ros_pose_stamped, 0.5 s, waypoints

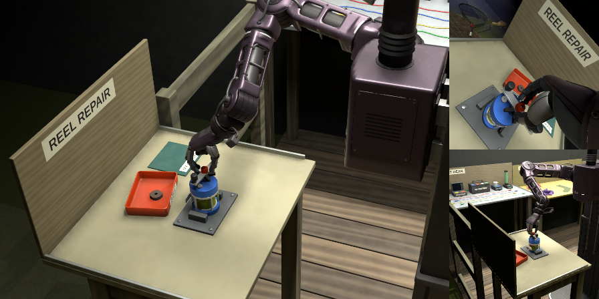R 474 -10 130, -1 0 -100, 98 21 -1, 23, tips 13 22 104, 20 58 105, 5 58 105, -8 34 52, -18 34 47. Base. Camera -99 1067 1075, 35 -73 -59, -92 -39 -6
pose: {position: {x: 0.4737, y: -0.0104, z: 0.1303}, orientation: {x: -0.629, y: -0.777, z: 0.004, w: 0.004}}
gripper: {position: 0.0233}
thumb: {thumb_x: 0.0127, thumb_y: 0.0219, thumb_z: 0.1044}
index: {index_x: 0.0198, index_y: 0.0579, index_z: 0.1052}
middle: {middle_x: 0.0053, middle_y: 0.0577, middle_z: 0.1050}
ring: {ring_x: -0.0082, ring_y: 0.0336, ring_z: 0.0519}
little: {little_x: -0.0184, little_y: 0.0337, little_z: 0.0468}
base: {forward: 0.0000, left: 0.0000, turn_left: 0.000}

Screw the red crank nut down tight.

pose: {position: {x: 0.4744, y: -0.0094, z: 0.1315}, orientation: {x: -0.418, y: -0.909, z: -0.003, w: 0.001}}
gripper: {position: 0.0086}
thumb: {thumb_x: 0.0128, thumb_y: 0.0271, thumb_z: 0.1045}
index: {index_x: 0.0198, index_y: 0.0494, index_z: 0.1053}
middle: {middle_x: 0.0053, middle_y: 0.0486, middle_z: 0.1051}
ring: {ring_x: -0.0082, ring_y: 0.0338, ring_z: 0.0557}
little: {little_x: -0.0174, little_y: 0.0328, little_z: 0.0499}
base: {forward: 0.0002, left: 0.0001, turn_left: 0.001}
